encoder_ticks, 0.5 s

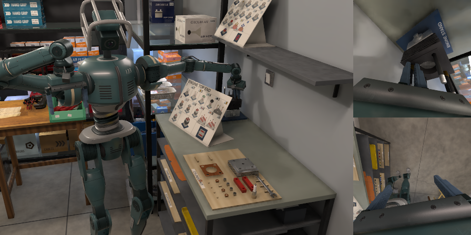R joints 137 63 -103 108 -60 110 -131, 359 -298 418, 0 0 -100, 0 -100 0, 110. L joints 98 110 -104 50 77 -71 -125, 73 859 150, -12 31 -94, -93 -37 0, 11. Torso joints 483. Base. Camera 1453 -595 842, -75 53 -40, 57 82 1
3608,2759,872,3278,1366,3303,552,110,3158,3297,865,2613,2923,1235,626,11,483,0,0,2048

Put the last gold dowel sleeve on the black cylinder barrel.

3608,2759,872,3278,1366,3303,552,110,3157,3297,868,2613,2923,1234,626,26,483,0,0,2048
